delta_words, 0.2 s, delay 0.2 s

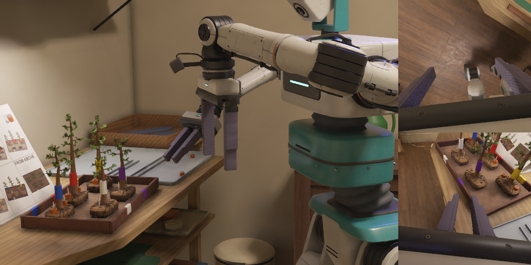R -87 454 1864, -58 57 -58, -71 0 70, 25. L 35 329 1343, 0 100 0, -29 0 96, 128. Base. Camera 559, 0 20 98, 100 2 0

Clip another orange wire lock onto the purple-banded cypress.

R right 2 away 1 tipaway 0 L right 1 up 1 tipaway 0 B422503452
